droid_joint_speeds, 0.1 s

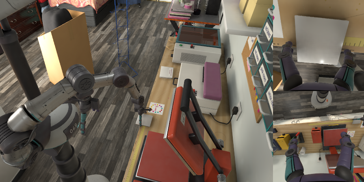R joints 158 15 64 72 152 109 142, 256 -75 1304, 0 0 -100, 0 100 0, 83, tips 0 -50 96, 8 49 97, -8 49 97. L joints 100 34 -7 78 38 -12 20, 335 386 812, 21 2 -98, 0 -100 -2, 83, tips 0 58 91, 8 -55 94, -8 -56 93. Torso joints 387. Camera 515 -453 1817, -19 72 -67, 97 26 0

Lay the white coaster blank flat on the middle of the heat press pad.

[0.00, 0.00, 0.00, 0.00, 0.00, 0.00, 0.00, 0.00, 0.000, 0.000, 0.000, 0.000, 0.000, 0.000, 0.000, 0.000, 0.000, 0.00, 0.00, 0.00, 0.00, 0.00, 0.00, 0.00, 0.00, 0.000, 0.000, 0.000, 0.000, 0.000, 0.000, 0.000, 0.000, 0.000, 0.000]
